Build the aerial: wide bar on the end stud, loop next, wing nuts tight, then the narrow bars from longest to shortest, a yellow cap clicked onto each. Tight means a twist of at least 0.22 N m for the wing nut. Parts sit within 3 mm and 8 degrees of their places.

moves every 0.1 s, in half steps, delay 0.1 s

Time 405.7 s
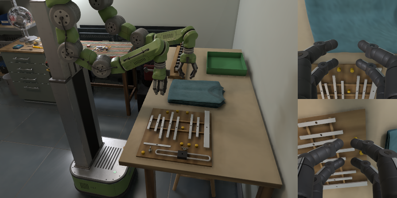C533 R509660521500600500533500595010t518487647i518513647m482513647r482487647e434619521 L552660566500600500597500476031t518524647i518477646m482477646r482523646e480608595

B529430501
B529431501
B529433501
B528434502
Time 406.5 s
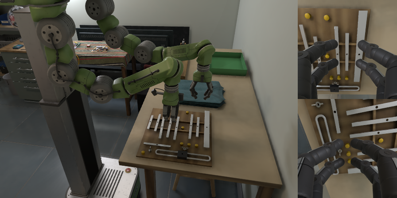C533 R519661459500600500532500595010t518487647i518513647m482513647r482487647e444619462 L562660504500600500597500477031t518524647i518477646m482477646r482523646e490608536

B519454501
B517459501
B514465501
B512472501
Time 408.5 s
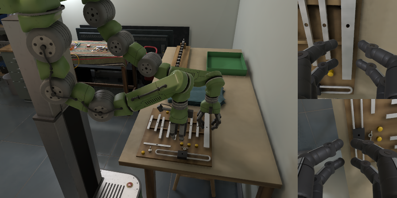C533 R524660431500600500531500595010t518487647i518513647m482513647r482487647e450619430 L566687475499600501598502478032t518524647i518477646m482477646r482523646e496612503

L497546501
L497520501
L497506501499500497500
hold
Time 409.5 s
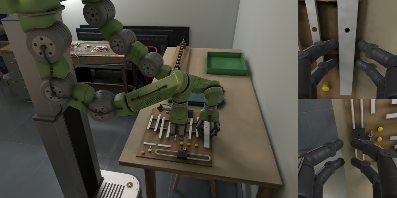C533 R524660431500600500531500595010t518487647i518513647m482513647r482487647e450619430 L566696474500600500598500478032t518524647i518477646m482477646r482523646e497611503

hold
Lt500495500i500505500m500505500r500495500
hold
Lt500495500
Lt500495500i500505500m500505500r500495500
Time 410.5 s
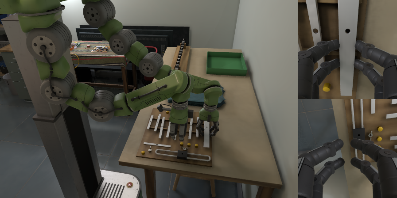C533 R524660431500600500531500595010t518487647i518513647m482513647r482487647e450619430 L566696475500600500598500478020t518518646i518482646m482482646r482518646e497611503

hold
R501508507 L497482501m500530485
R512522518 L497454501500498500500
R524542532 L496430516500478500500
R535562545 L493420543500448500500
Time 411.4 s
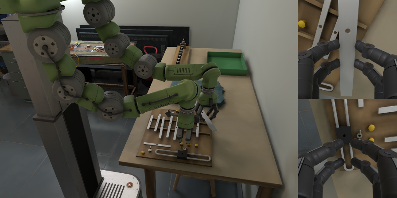C533 R534677442499600500531501595010t518487647i518513647m482513647r482487647e458623434 L564677486501600499597499526020t518518646i518482646m482482646r482518646e490617510

R517530522 L489438563501418503500
R505512509 L491452548501438503500
L493468527501462503500
L495486511501482503500
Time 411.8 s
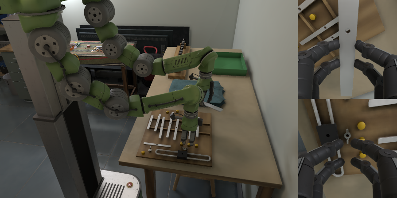C533 R538685448499600500531501595010t518487647i518513647m482513647r482487647e462622437 L563666498501600499571500571020t518518646i518482646m482482646r482518646e488617516

hold
hold
L498498499502500501500
hold
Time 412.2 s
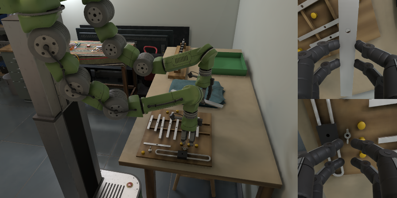C533 R538685447500600500531500595010t518487647i518513647m482513647r482487647e461623437 L562663500500600499562501579020t518518646i518482646m482482646r482518646e488617516

hold
hold
hold
R496498500
hold
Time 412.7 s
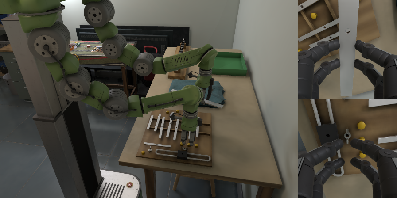C533 R538685448500600500531500595010t518487647i518513647m482513647r482487647e461623437 L562663500500600500562500579020t518518646i518482646m482482646r482518646e488617516

R496498498
hold
L496496498
R496500500
R490514502
R487530505
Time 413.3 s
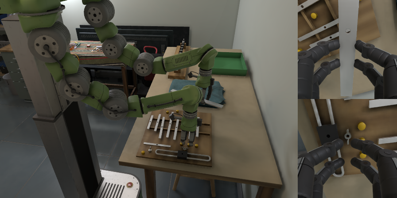C533 R537685448500600500531500595010t518487647i518513647m482513647r482487647e461623436 L562663500500600500562500579020t518518646i518482646m482482646r482518646e488617516

R488540504498502499500
R493540501
R496534500
R496526498
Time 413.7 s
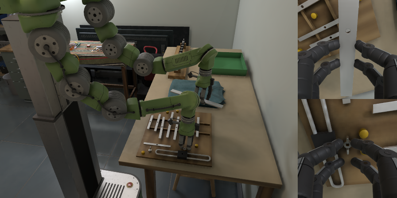C533 R536693448500600499532501595010t518487647i518513647m482513647r482487647e459624437 L562663500500600500562500579020t518518646i518482646m482482646r482518646e488617516

R496514498
hold
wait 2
Rt500505500i500495500m500494500r500505500
hold
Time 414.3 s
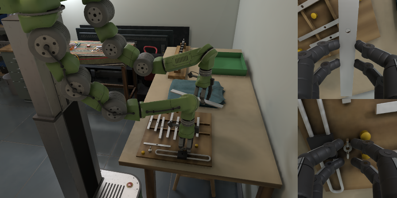C533 R536696448500600499532501595010t518487647i518513647m482513647r482487647e459625437 L562663500500600500562500579020t518518646i518482646m482482646r482518646e488617516

Rt500506500i500495500m500494500r500505500
Rt500506500i500494500m500494500r500506500
R503498497t500502498i500496498m500496498r500503498
R513498495t500505497i500491496m500492496r500507497
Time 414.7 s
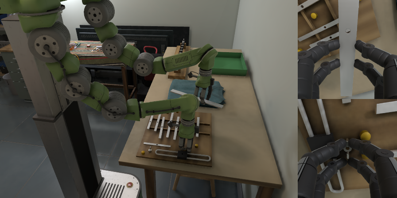C533 R536696448500600499532501595002t518492647i518509647m482507647r482492647e459625437 L562663500500600500562500579020t518518646i518482646m482482646r482518646e488617516

R521500491t500508495i500486493m500488493r500511494
R523500492t500509496m500488494r500512494
R525498491t500510496m500488494r500512494
R524496490
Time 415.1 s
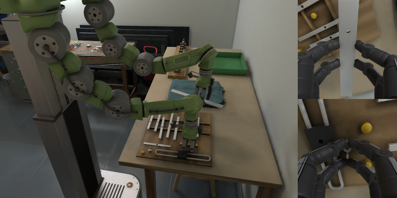C533 R540696447500600499532501595000t518492646i518507646m482505646r482493646e464623437 L562663500500600500562500579020t518518646i518482646m482482646r482518646e488617516

R521496491t500509496
R521498491
R518498492
hold
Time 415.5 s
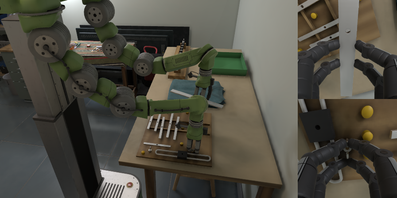C533 R544696445500600499532501595000t518493646i518508646m482505646r482494646e469619437 L562663500500600500562500579020t518518646i518482646m482482646r482518646e488617516

hold
hold
hold
Rt500505498i500493497m500494497r500506497
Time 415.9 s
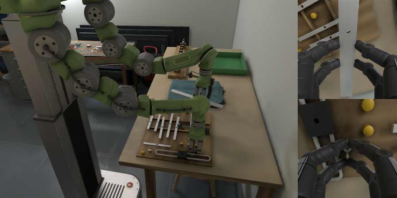C533 R547696445500600499532501595000t518493646i518508646m482505646r482494646e471618436 L562663500500600500562500579020t518518646i518482646m482482646r482518646e488617516

Rt499500500i500499500m500499500r500501500
Rt500499500i500501500m500501500r500499500
Rt500498500i500501500m500502500r500498500
Rt500498500i500502500m500502500r500498500
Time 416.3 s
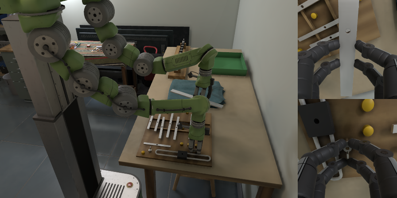C533 R546696445500600499532501595002t518491647i518509647m482506646r482492646e471618436 L562663500500600500562500579020t518518646i518482646m482482646r482518646e488617516

Rt500497500i500503500m500503500r500497500
Rt500496500i500504500m500506500r500496500
Rr500496500
hold
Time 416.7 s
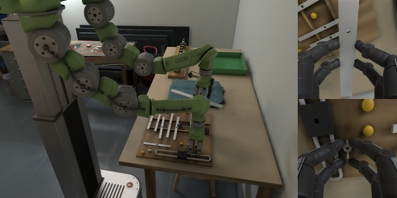C533 R546696445500600499532501595009t518487647i518512647m482510646r482489646e471618436 L562663500500600500562500579020t518518646i518482646m482482646r482518646e488617516

hold
R496486498m500501501
R493462497500498500500
R470450490500494500500m500501500 L496498498
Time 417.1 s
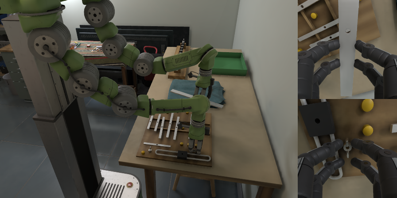C533 R546694445500600499532501595011t518486647i518513647m482513647r482487646e470618436 L562663500499600500562500579020t518518646i518482646m482482646r482518646e488617516

R436454478500488500500
R416468472502484501500
R426478474502486501500r500499501
R453486483499492502500
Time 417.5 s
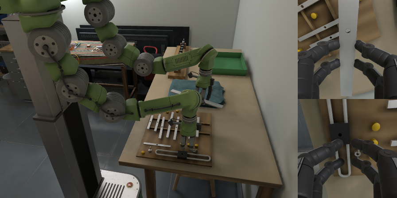C533 R534686441501600500524499597011t518486647i518513647m482514646r482487646e458624434 L562663500499600500562500579020t518518646i518482646m482482646r482518646e488617516

R479494493r500499500
hold
hold
hold
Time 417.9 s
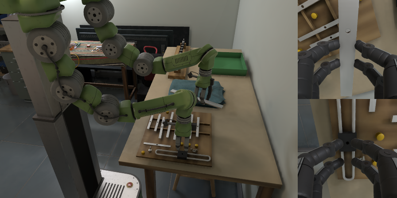C533 R530685439500600500522500598011t518486647i518513647m482514646r482486646e453626433 L562663500499600500562500579020t518518646i518482646m482482646r482518646e489617516

hold
hold
R496498498
hold
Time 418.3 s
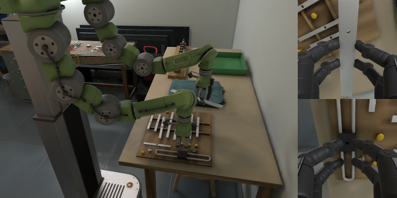C533 R530685439500600500522500598011t518486647i518513647m482514646r482486646e453626433 L562663500500600500562500579020t518518646i518482646m482482646r482518646e488617516

hold
hold
R498502499t500495500i500506500m500505500r500495500
R498504499t500489500i500511500m500511500r500489500 L496496500
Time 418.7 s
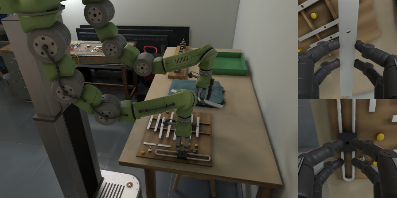C533 R530685439500600500522500598011t518486647i518513647m482514646r482486646e453626433 L562663500500600500562500579020t518518646i518482646m482482646r482518646e488617516

R498504499t500484500i500516500m500516500r500484500
R497504501t500487500i500514500m500514500r500487500
R497506501
R498506499m500504500
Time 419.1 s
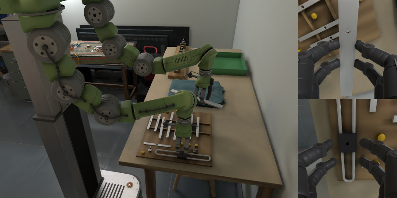C533 R530686439500600500522500598043t518470647i518529647m482529647r482471646e453626433 L562663500500600500562500579020t518518646i518482646m482482646r482518646e488617516

R498504499500498500500
R498504499r500499500
R498506499
R498506499
